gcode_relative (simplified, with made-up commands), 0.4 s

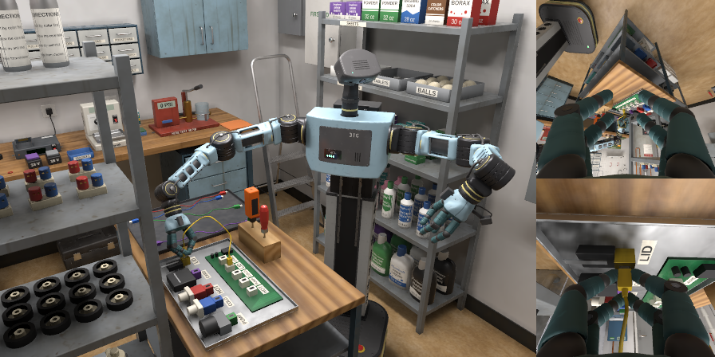R 594 -427 61, 31 44 -84, -83 56 -1, 9, tips 18 -14 129, 19 12 129, -19 5 128, -19 -5 128. L 564 334 286, 0 -55 -83, 100 5 -3, 32, tips 18 24 131, 19 -24 131, -19 -24 131, -19 24 131. Base. Camera 1645 315 884, -85 -35 -40, -37 93 -2

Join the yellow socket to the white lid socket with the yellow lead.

T1 G91 G1 X-0.5 Y-1.6 Z4.4 A0.0 B0.0 C0.0 S9.7
T1 M100 (thumb) -0.2 -33.0 19.8
T1 M100 (index) 0.0 44.6 35.2
T1 M100 (middle) 0.0 40.7 35.3
T1 M100 (ring) 0.0 -40.2 35.3
T2 G91 G1 X0.5 Y-0.3 Z-0.1 A0.0 B0.0 C0.0 S32.4
